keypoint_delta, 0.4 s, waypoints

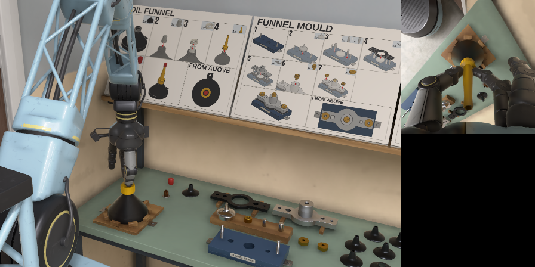R -195 647 1280, -1 100 0, -32 -1 95, 16, tips 0 -21 175, 30 95 176, 0 18 177, -30 98 175. Camera 1607, 1 37 93, 100 -3 0

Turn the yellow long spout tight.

R499500500481500514523501485t500519492i500499500m500471487r500501500
